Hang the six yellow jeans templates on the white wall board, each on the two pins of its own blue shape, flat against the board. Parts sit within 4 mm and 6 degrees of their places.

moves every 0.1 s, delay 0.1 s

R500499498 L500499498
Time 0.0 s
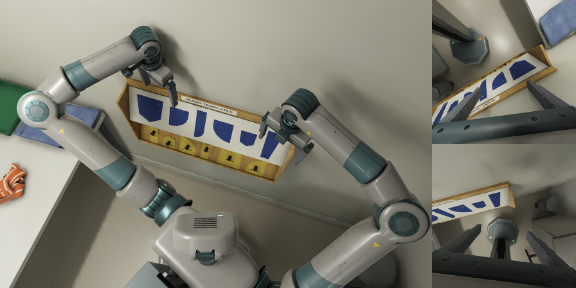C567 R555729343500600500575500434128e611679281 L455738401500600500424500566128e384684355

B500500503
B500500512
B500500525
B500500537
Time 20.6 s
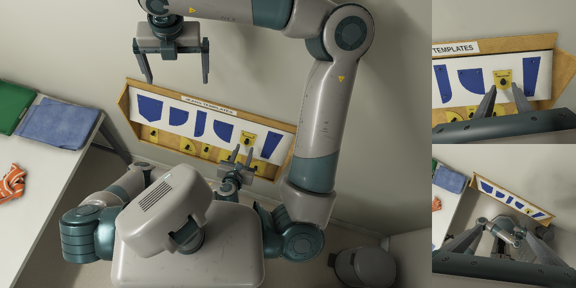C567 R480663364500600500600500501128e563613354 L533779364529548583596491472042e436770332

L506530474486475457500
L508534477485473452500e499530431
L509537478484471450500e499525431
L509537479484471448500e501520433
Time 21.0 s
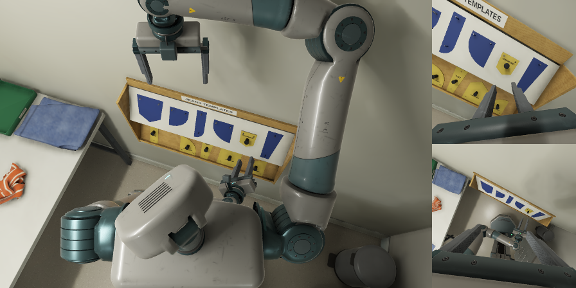C567 R480663364500600500600500501128e563613354 L535790355528547583580441506042e436782310

L510538481484471448500e503515435
L510539484484471448500e505511439
L510540488483471448500e508506445
L510541493483471448500e511503452
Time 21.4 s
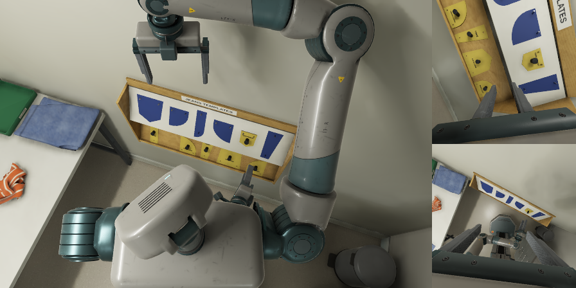C567 R480663364500600500600500501128e562613354 L539804349528547584522412542042e437788286

L511541498483471448500e514501460
L511541503483472448500e517499468
L511541508483472448500e520498475
L511539512484472449500e522496481
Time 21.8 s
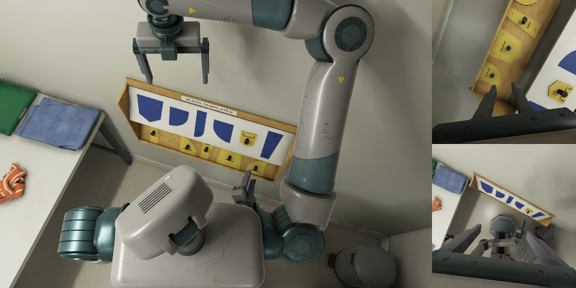C567 R481663364500600500600500501128e562613354 L543819349528547584451432554042e442789270

L509534512484473452500e523496487
L508529511485476456500e518497497
L506522507488481465500e510499508
L504514505492487476500e505499510
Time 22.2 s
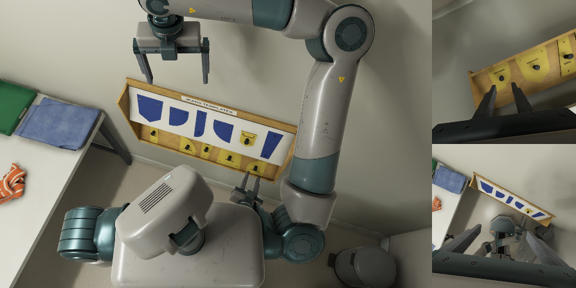C567 R481663364500600500600500501128e562613354 L547831353528547584410483539042e449787265

L501507503496493487500e503500507
L500502501498497494500e502500503
hold
hold
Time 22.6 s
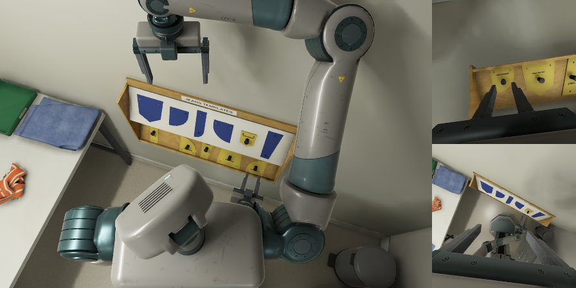C567 R481664364500600500600500501128e562613354 L547834354528547584405500531042e451787267

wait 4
L499499499
hold
hold
hold
Le498501508
Le492502523
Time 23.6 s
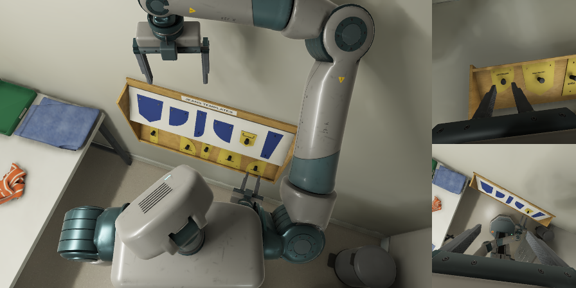C567 R481663364500600500600500501128e562613354 L547834354528547584405500531042e450787267

Le488501538
Le487500545
Le490498548
Le493496548
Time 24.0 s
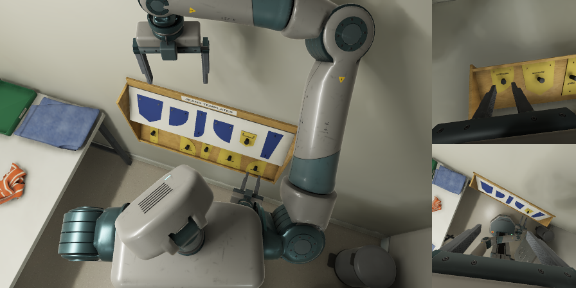C567 R481663364500600500600500501128e562613354 L547834354528547584405500531042e447788277

Le495493548
L500500499e498491548
Le501488548
Le504486547
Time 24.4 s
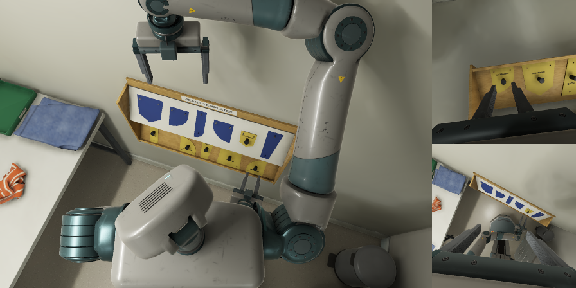C567 R481663364500600500600500501128e562613354 L547834354528546584405500531042e445786294

Le507484545
Le510482544
L499500499e512480542
Le515479540
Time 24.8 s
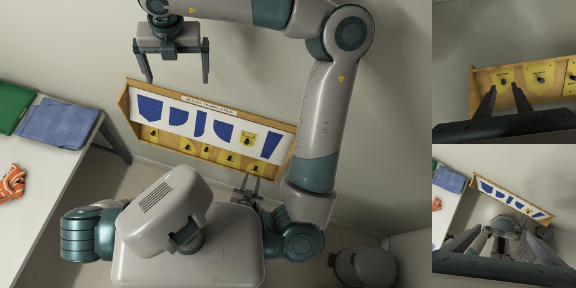C567 R481663364500600500600500501128e562613354 L547834354528546584405500531042e448780310

L501502504e515482531
L503507511e512487520
L505510517499500501500
L506511519
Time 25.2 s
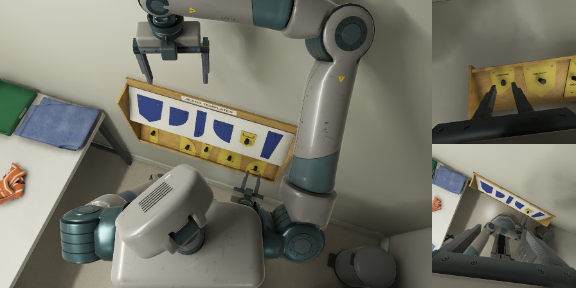C567 R481663364500600500600500501128e562613354 L548836357528546584405500531042e453774321

L507509517
L506508514
L504506511
L502504508
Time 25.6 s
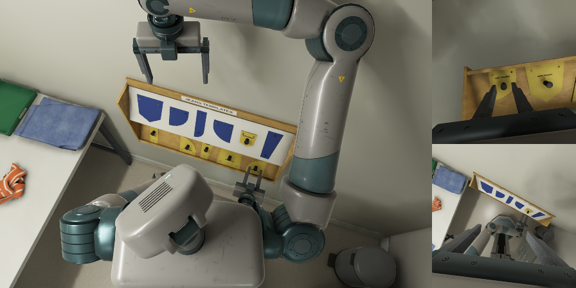C567 R481663364500600500600500501128e562613354 L550840363527547584405500531042e456773322

L501502505
hold
hold
L500499499501500500460
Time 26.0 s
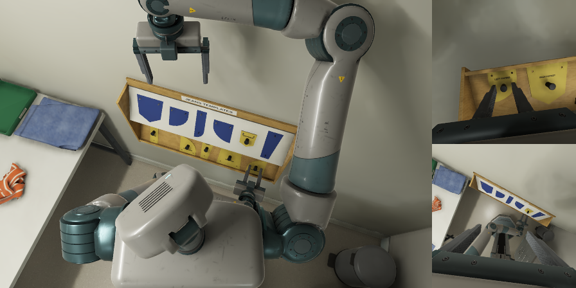C567 R481663364500600500600500501128e562613354 L551841365528547584405500531042e457772322

L500499499501500500460
L500499499500500500460
L499499499
hold
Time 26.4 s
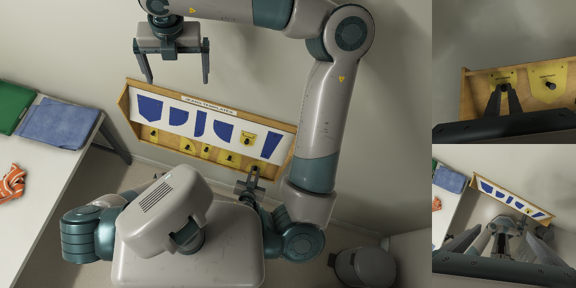C567 R481663364500600500600500501128e562613354 L551841365528547584405500531016e457773322

hold
L499498498
L497494492
L494488484e493500503
L488479473501501501500
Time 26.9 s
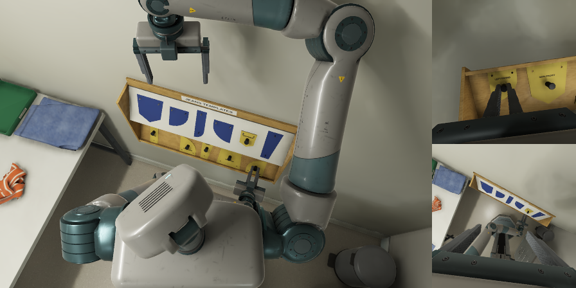C567 R481663364500600500600500501128e562613354 L551840364527547584405500531016e456773322

L480470466502503504500
L468463465505507513500e472498514
L457458470508512522500e470491525
L449456476512518533500e472482536
